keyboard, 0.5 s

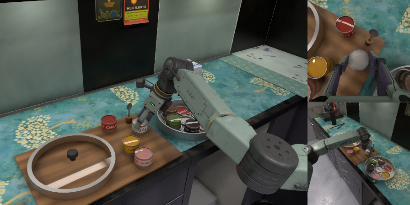R -5 546 778, -41 90 17, 39 0 92, 53. Camera 1440, 4 51 86, 100 -7 0

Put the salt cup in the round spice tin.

> d13 r33 w6 x7
